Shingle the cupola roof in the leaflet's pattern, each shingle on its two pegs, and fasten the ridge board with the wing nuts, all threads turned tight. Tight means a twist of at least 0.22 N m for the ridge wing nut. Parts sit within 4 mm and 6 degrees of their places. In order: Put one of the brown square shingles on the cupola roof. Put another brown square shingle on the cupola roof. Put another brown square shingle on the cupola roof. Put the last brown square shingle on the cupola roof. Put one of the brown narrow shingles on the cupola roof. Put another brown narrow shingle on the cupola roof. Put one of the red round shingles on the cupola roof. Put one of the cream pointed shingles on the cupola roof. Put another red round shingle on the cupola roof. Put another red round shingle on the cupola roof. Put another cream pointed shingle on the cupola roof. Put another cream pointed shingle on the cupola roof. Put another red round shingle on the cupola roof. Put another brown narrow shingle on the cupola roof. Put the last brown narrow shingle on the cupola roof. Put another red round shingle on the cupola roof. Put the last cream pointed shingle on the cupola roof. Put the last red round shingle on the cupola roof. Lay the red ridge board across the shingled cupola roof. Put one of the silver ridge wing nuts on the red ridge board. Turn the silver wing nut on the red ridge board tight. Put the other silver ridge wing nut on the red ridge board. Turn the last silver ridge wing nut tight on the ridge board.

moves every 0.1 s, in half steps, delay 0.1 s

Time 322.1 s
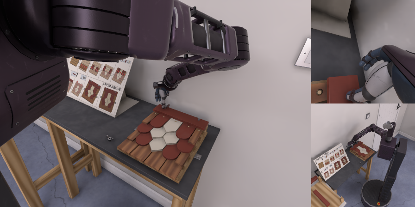C530 R514600426500600499470501595053t514503604i520568605m505568605r491533556l481533549e543521353

Rt501530496
Rt500531495
Rt500531495
Rt500532494
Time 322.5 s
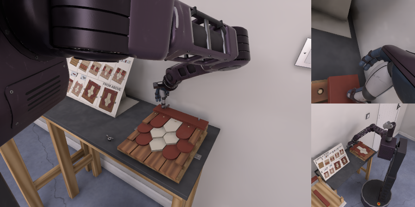C530 R514600426500600499470501595050t514505604i520568605m505568605r491533556l481533549e543521353

Rt500532494
Rt500533494
hold
Rt499532493
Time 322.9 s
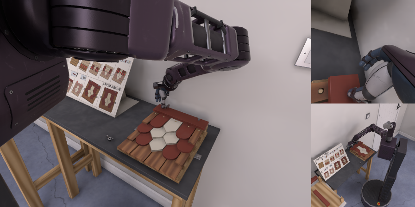C530 R514600425500600499470501595048t514507604i520568605m505568605r491533556l481533549e543521352

hold
R496496514
R495496507t499531493
R493494498
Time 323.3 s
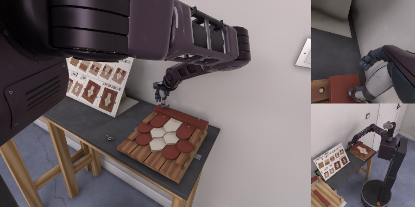C530 R514600425500600499470501596047t514509604i520568605m505568605r491533556l481533549e543521352

R493494495t499529494
R495492497t500525494
R496482501
R494470505t501519495
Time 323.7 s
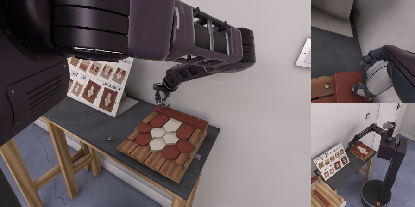C530 R514600423500600499470500595037t511518604i520568605m505568605r491533556l481533549e545521350

R496456508t501516496
R496452508500498500500t500514497e507468499
R496468501500488500500t499499500
R492484493500476500500t500483504
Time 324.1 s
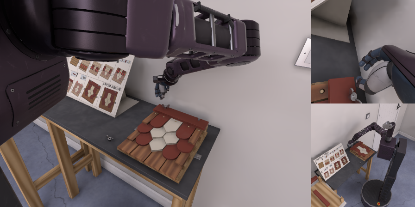C530 R513592424500600500469500595023t512532601i520568605m505568605r491533556l481533549e546517349

R489494486500468500500t500481503
R482498484500464500500t501485502
R476498480500462500500
R470498476500462500500
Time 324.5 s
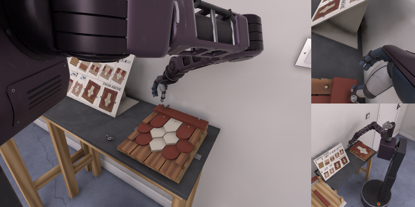C530 R511591421500600500448500585042t512513604i520568605m505568605r491533556l481533549e547515349

R466498471500462500500
R464500468500460500500
R464500468500460500500
R464498468500462500500
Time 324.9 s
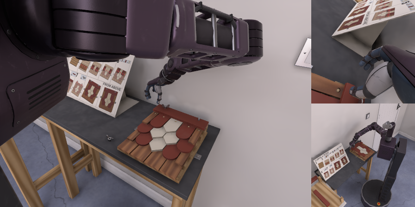C530 R504591415500600500426500568044t513511605i520568605m505568605r491533556l481533549e547517348

R464498468500462500500e498504501
R464500468500462500500e497504505
R463500471500462500500
R462498469500462500500
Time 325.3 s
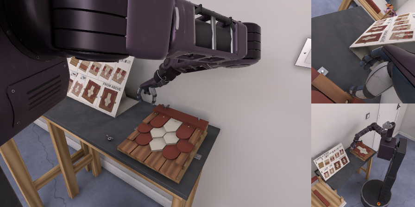C530 R497591409500600500411500545044t513511605i520568605m505568605r491533556l481533549e547518348

R464498468500460500500
R464500468500460500500
R462500469500462500500
R462500469500462500500
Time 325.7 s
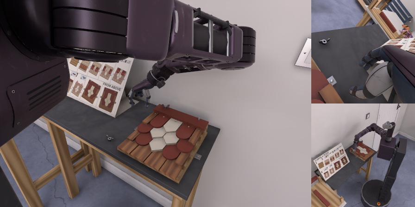C530 R490591403500600500402500518044t513511605i520568605m505568605r491533556l481533549e545520350

R464498468500462500500
R465498469499462498500e485502520
R465498469499462498500e483496524
R462498469500462500500
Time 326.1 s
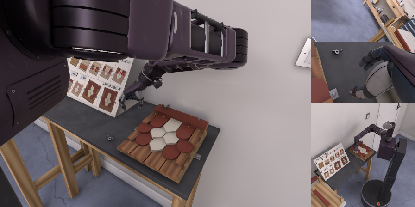C530 R483591396500600500400500491044t513511605i520568605m505568605r491533556l481533549e543521353

R462500469498462501500
R464500468498462501500
R464500468500462500500
R464500468500462500500
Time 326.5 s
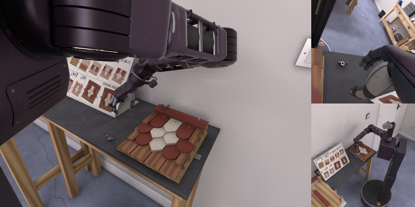C530 R475591390499600500407499464044t513511605i520568605m505568605r491533556l481533549e539522357

R465506469500462500500
R463516471500462500500
R467536472500462500500e463518530
R470552476499462498500
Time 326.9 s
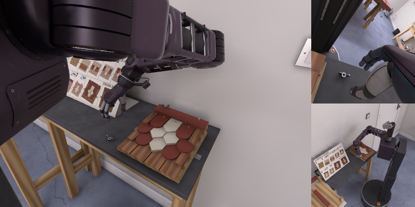C530 R468593384499600500420500440044t513511605i520568605m505568605r491533556l481533549e534524362

R476562480500462500500
R482560484500464500500
R488544489502470499500
R491528492502478499500
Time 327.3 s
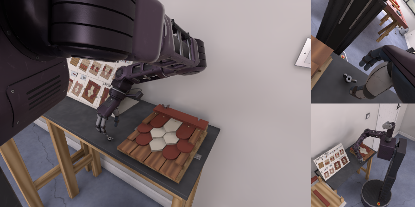C530 R464606380500600499439499421044t513511605i520568605m505568605r491533556l481533549e525531367

R495512497500488500500
hold
hold
Rt500502500i500499500m500499500l501499501
R496502498t500506500i500495500m500490500
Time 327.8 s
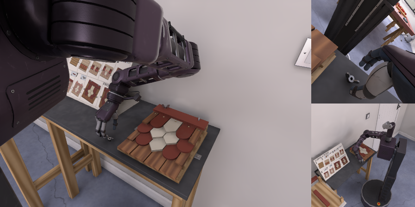C530 R463608379500600499445499416044t513511605i520568605m505568605r491533556l481533549e521533369

R497506497
R499510498t500505500i500495500m500495500
R500510497502500499500t500504500i500495500m500497500
R499508498t500504500i500495500
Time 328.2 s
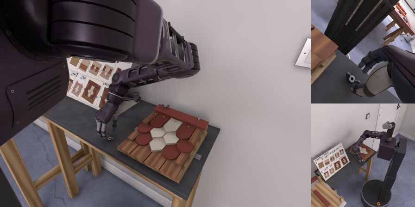C530 R463609379500600499445499416032t513517605i520563605m505559605r491533556l482533550e521534368

R499508498t500509498i499496499m500494498r500500499l500500499
R499510498t500502500i500498500m500499500r500501500l500500499
R499512498m500501500l500501500
R499514498l500500501
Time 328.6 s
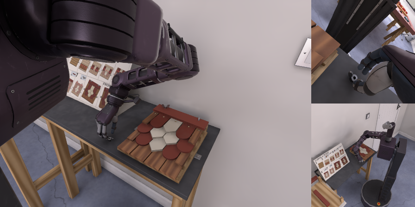C530 R464611379500600500445500416021t513523604i520558605m505555604r492534555l482533550e521535368

R499518498
R499516498
R497512500
R497508500
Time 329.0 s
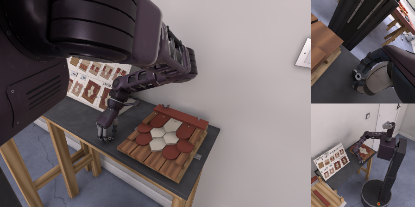C530 R464615379500600500445500416024t513521605i520558605m505558605r492534556l482533550e520537368

hold
R499502498
hold
hold
hold
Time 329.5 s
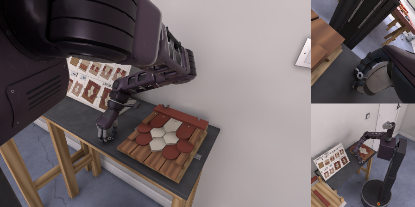C530 R464616379500600500445500416024t513521605i520558605m505558605r492534556l482533551e519538368

hold
hold
R497502497
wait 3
Rt500506500i500495500m500495500
hold
R499502498i500495500m500495500
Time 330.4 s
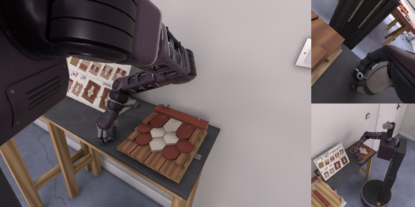C530 R464616379500600500445500416022t512521605i520555605m505556605r492534556l482533551e519538368

Rt500507499i500495500m500495500
Rt500507499i500495500m500495500
Ri500494500m500495500
Rt500501500i500494500m500495500
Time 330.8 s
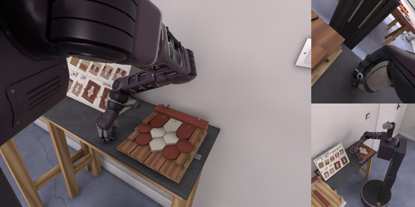C530 R464616379500600500445500416010t512527605i520550606m505550605r492534556l482533551e519538368

Rt501504499i499498499m500498499l500500499
R500502500t501511497i499496498m500497498r500500498l500500498
Rt502517494i498495497m499495497l501500498
Ri499493497m499494497r500500498l501501498
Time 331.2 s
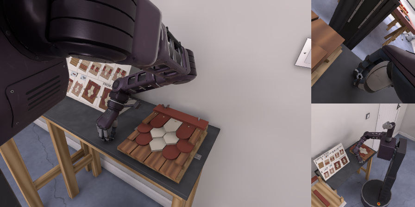C530 R464616379500600500445500416009t512527605i520548606m505548605r492534555l482533549e519538368

Rt502515495i498492497m499493497r500500498l501501498
Ri498491497m500493497r500500498
Rt501513496r500500498l500500498
hold
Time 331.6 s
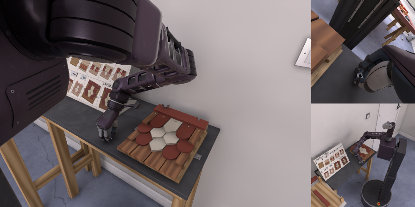C530 R464616379500600500445500416006t513529604i520548605m505548605r492534552l483534547e519538368

Rt500514495r500500498l500500498
R499494498
R499484498e505484503
R504462502500506500500r500500498l500501498
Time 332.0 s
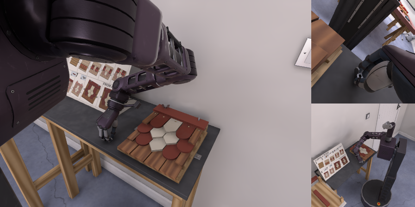C530 R464615379500600500445500416006t513529604i520548606m505548605r492534550l482534545e520538368

R515440503500514500500
R536426507500524500500
R560422511500532500500t500514495r500501498l500501499
R575434514500538500500
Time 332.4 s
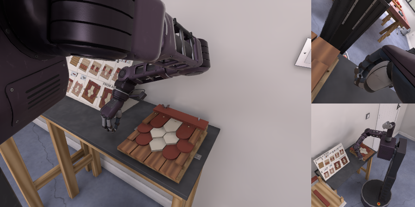C530 R469603380500600500435500424006t513529604i520548606m505548605r492534549l482535543e527531366

R585454516500540500500e568460445
R589474518497542500500e559470442
R589490518497540500500t500514495r500501500e547482444
R589498518500540500500e541486443
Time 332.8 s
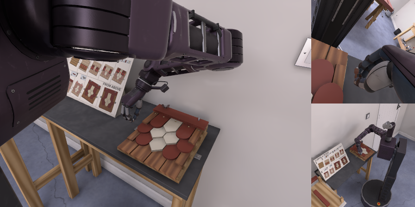C530 R487594384500600500416500446006t513529604i520548606m505548605r492535547l482535543e541523354

R589500518502540499500
R589500518502540499500
R591500517499540498500
R591500517499540498500
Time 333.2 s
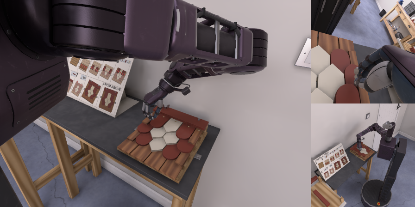C530 R506594387500600500404500472006t512529604i520548605m505548605r492536547l482535543e549521344

R589498518500540500500
R588500516502540499500
R589498518502542499500
R589498518500540500500e506496485
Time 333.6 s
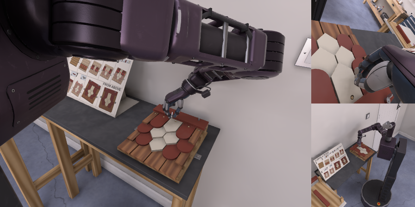C530 R526594391500600500400500501006t512529604i520548605m505548605r492536547l482535543e552520336

R589500518500540500500e503496495
R588500519500540497500
R582500516500540497500
R566498511502536499500
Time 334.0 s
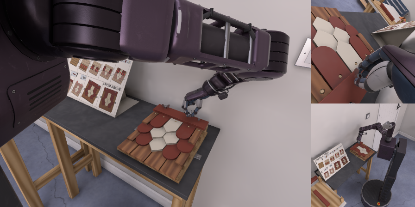C530 R544594395500600500405500530006t512529604i520548605m505548605r492536547l482535543e553520334

R545498508502528499500
R525498505499520498500t499514495
hold
hold
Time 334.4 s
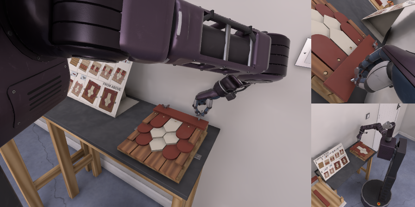C530 R553594397500600500412500547006t512529604i520548605m505548605r492536547l482535543e553521334

R497498500502500499500
R499498498
hold
hold
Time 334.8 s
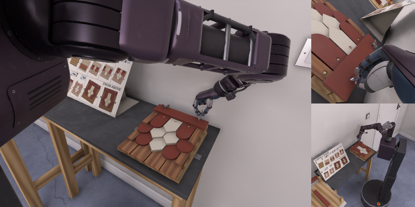C530 R553594397500600500412500547006t511529604i520548605m505548605r492536547l482535543e553521334

hold
hold
R496498498
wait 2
R497498500
hold
R497498500501498502500
R499502498502488506500t501513496
R500508500503480510500
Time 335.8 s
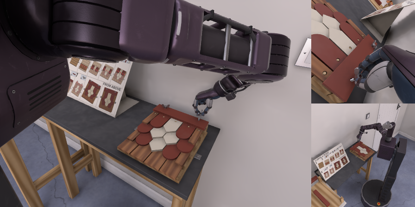C530 R553594397499600501411499546006t511529604i520548605m505548605r492536547l482535543e553521334

R498512501502484506500
R497512500501494502500
R496512498
R497512497
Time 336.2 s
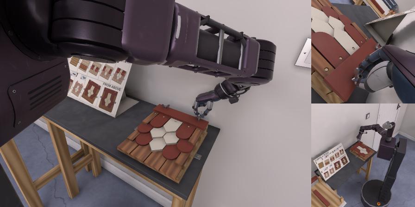C530 R553597397495600502408495538007t511529604i520548605m505548605r492536547l482535543e550525338

R497510500
R497508500
R497506500
hold
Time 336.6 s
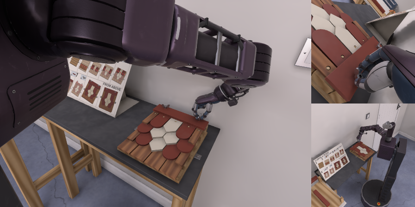C530 R553599397495600502408495538007t511529604i520548605m505548605r492536547l482535543e549526339

R499500498
hold
hold
R497500500500510500500t502514495
R497500500500522500500
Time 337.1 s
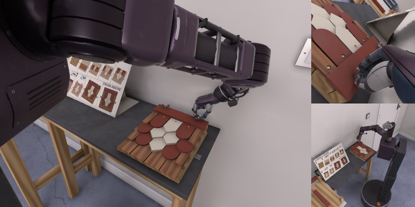C530 R553599397495600502408495538006t511529604i520548605m505548605r492536547l482535543e549527339

R499500498500532500500
R499500498500538500500
R497500500500540500500e515482462
R497500500502540499500
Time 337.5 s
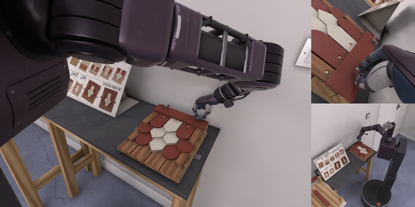C530 R553599397496600503417495556007t511529604i520548605m505548605r492536547l482535543e552525333

R497500500502540499500
R497500497500540500500
R497500497500540500500t505514495
R496500498500540500500
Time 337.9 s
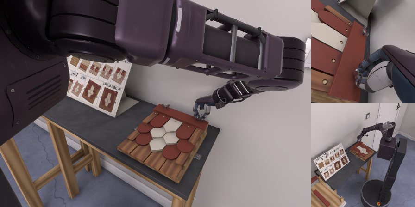C530 R553599397497600504437495577007t509529604i520548605m505548605r492536547l482535543e555521326

R496500498500540500500
R497500500500540500500
R497500500500540500500m500491496e505476496
R497500500500538500500
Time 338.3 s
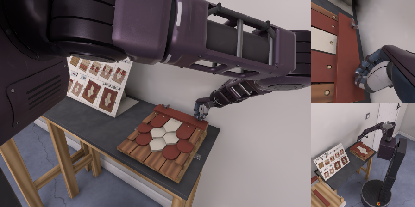C530 R553599397498600504462495592006t511529604i520547605m505549605r492536547l482535543e557518321

R497500500500524500500
hold
R499500498500502500500
hold
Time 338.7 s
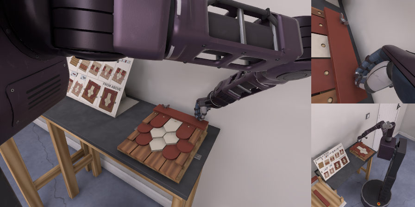C530 R553599397499600505478495598006t511529604i520546605m506549605r492536547l482535543e557514322

Rt505514496
Rt503507498i499497499m500495498
Rt499500500i500499500m500499500
Rt500498500i500502500m500502500
Rt500496500i500504500m500504500
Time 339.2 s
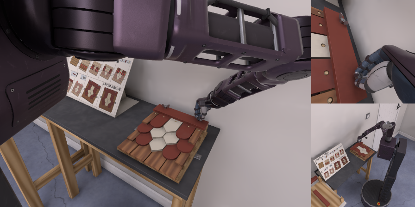C530 R553599397499600505479495598008t510528604i520548606m506550606r492536547l482535543e557514322

Rt501490500i500512499m500511499r500500501l500500501
Rt501484500i500519499m500520499r500499504l501497503
Rt501487500i500518499m500515499r500499503l500499503
R496496501t501492500i500510500m500507500r500499505l500498505
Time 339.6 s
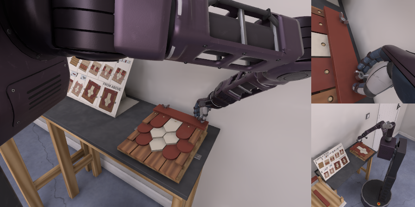C530 R553600397499600505479495598035t511516604i520563605m506565605r492535550l482534545e557514322

Rt501497500i500502500r500499504
Ri500499501r500499504l501499503
R496498501
R497498503l500500501
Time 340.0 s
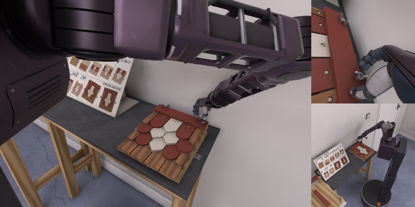C530 R553600397499600505479495598044t512511604i520568605m506568605r492534554l482532549e557514322

R497498505497500500500
R495496507
R495496507497500500500
R494498505497500500500
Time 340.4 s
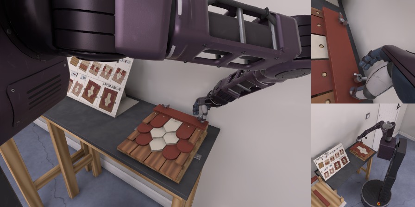C530 R553599398499600504479496598044t512511604i520568605m506568605r492534555l482532550e557514323

R495498507496500498500
R496496508
R493496508496500498500
R489496506
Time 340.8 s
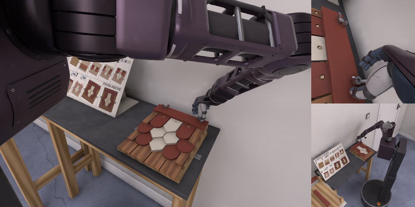C530 R553599399500600501479499598044t512511604i520568605m506568605r492534555l482533550e556513326

R484498505
R481498505e499504506
R481498505e499506506
R483498508e498502507
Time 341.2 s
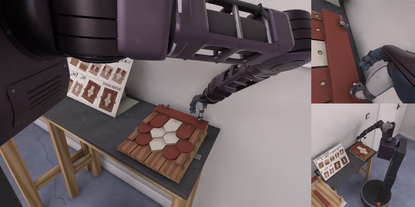C530 R550599401500600500479500598045t512511604i520568605m506568605r492534555l482533550e556512328

R484498513e496502511
R487498516e496504511
R491500518t503504500e496508511
R495498519t503506501e496512508
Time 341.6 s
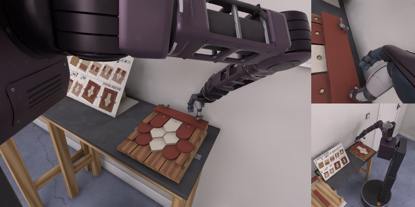C530 R548599403500600500479500598049t510507604i520568605m506568605r492534555l482533550e555512330

R500498518t503508501e497514505
R504498517500500500500t502509500
R507500515t501510500
R510500512t499510499
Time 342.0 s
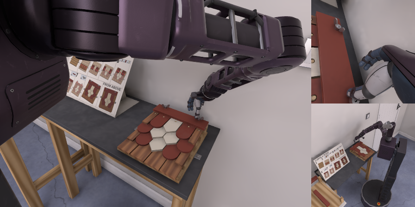C530 R549599406500600500479500598048t516508605i520568605m506568605r492534555l482533550e555515331

R515498509t497509499
R517498505t496506499
R517498499t495503499
R518498493t494501500
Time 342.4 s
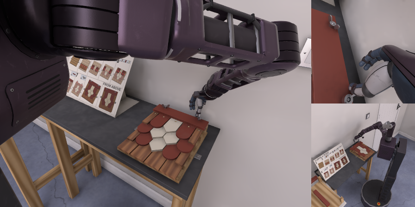C530 R552599408500600500479500598040t517516604i520568605m506568605r492534555l482533550e554517332

R517500489t494499500
R513500484t493497500
R509500482t494495500
R504502479t494494500
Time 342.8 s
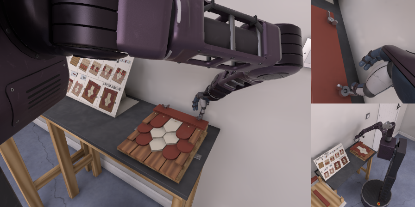C530 R554599406500600500479500598037t513518604i520568605m506568605r492534555l482533550e555517330

R500502477t496492500
R495500478t497491501
R491500479t500490501
R488500482t501491500
